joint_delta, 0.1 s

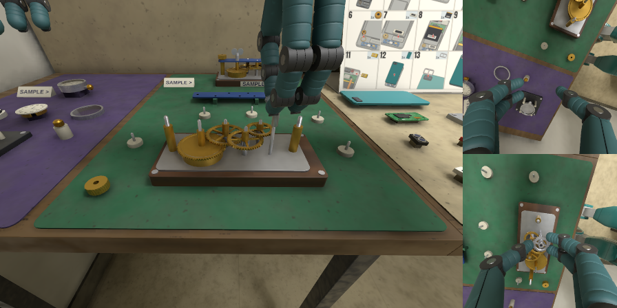R joints 98 46 -64 119 -91 97 84, 385 -49 97, -1 0 -100, -98 -18 1, 19, tips 0 -19 145, 12 18 147, -12 18 147. L joints 129 81 -100 121 -71 77 -101, 423 222 162, -1 -1 -100, -96 -29 1, 51, tips 0 34 146, 12 -33 147, -12 -34 147. Torso joints 422. Base. Head 0 37. Camera 188 0 166, 80 0 -60, 0 -100 0

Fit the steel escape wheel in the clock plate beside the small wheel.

R496499497500495497499497t500502499i500500500m500498499 L500500500500500500500501t500500500i500500500m500500500 B500500500
